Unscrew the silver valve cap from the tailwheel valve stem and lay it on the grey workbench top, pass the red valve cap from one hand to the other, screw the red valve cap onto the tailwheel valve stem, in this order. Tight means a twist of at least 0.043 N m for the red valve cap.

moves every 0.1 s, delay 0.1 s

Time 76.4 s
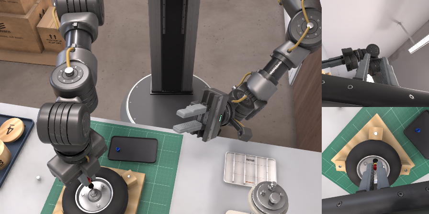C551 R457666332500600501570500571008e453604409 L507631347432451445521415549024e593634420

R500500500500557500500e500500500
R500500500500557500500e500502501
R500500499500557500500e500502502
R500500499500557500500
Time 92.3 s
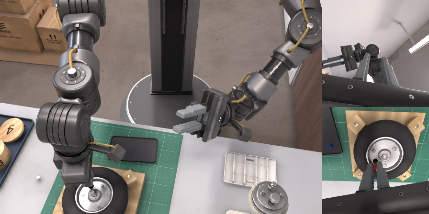C551 R457666332501600500486500401008e454604409 L507631347432451445521415549024e593634420

R500499500500557501500e500500500
R500499500500557500500e501500501
R500499500499553500500e502502500
R500499500500536500500e500501501
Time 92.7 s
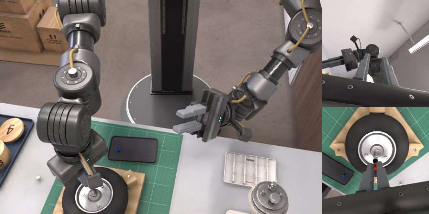C551 R457666332500600500425500434008e454604409 L507631347432451445521415549024e593634420

R500499500500519500510
R500499500500507500508
hold
hold
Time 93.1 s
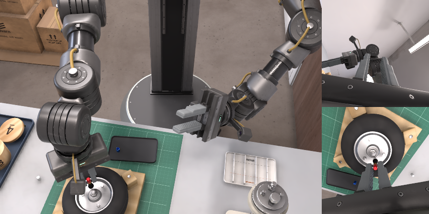C551 R457666332500600500410500455016e454604409 L506631347432451445521415549024e593634420

hold
hold
R500500500500477500500
R500500500500455500500
R499500500500444500500
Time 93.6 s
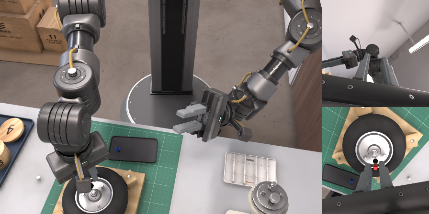C551 R457666332500600500422500438016e454605409 L507631347432451445521415549024e593634420

R499500501500443500500
R500500501500443500500
R500500501500444500500
R500499500500443499500e495488498
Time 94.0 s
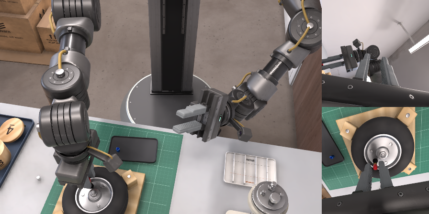C551 R457666332500600500491500400016e451608409 L506631347432451445521415549024e593634420

R500500500500443499500e498492498
R500500501500443500500e499497499
R500500500500443500500e501500501
R500499500500443500500e501499500
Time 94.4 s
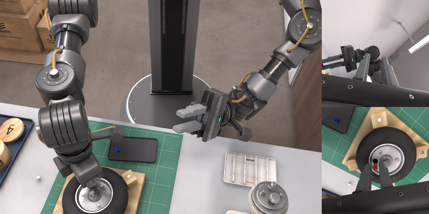C551 R457666332500600500566500425016e449604409 L507631347432451445521415549024e593634420

R501500501500443500500e501499499
R500500500500444500500e502499501
R500500500500444500500e503500500
R500500500500443500500e502498500
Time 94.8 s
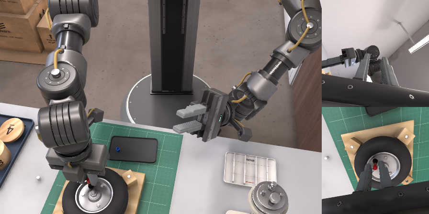C551 R457667332501600500600499495016e450604409 L506631347432451445521415549024e593634420

R500499500500443500500e501498501
R500500500500442500500e502499501
R500500500500443500500e502500501
R500500500500443501500
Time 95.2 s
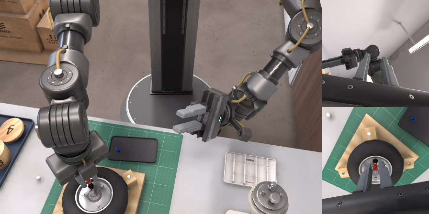C551 R457667332501600501573499569016e451604409 L506631347432451445521415549024e593634420

R500500500500443501500e501500501
R500500501500443500500e500504501
R500500501500443499500e499504501
R499500500500443500500e499502501
